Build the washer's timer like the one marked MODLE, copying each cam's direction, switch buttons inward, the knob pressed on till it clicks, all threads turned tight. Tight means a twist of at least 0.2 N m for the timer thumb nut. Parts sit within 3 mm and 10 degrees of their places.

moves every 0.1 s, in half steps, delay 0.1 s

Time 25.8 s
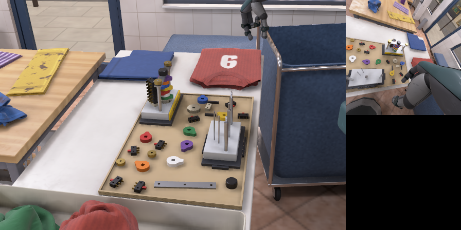C531 R555620549516594469447535578027t515518624i515577625m506544574e621530480

R450606552505506507500
R450606552503506507500
R450608552503506507500
R450608552503506507500
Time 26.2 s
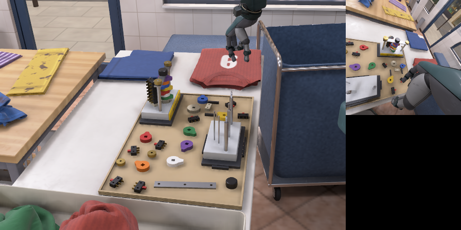C531 R544643559512595470449531580029t515516624i515578625m506544574e607535495

R450606552505506507500
R450606552505506507500
R450606552503508507500
R450606552503508507500
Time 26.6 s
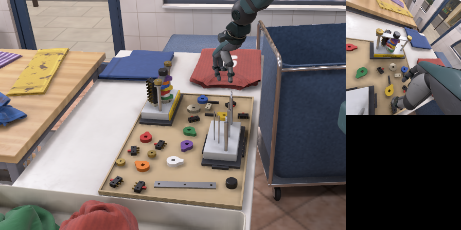C531 R534665570507596472452528583030t515516624i515578625m506544574e593547511

R452604551505506507500
R456598549504504505500
R464578539
R475554528503502503500
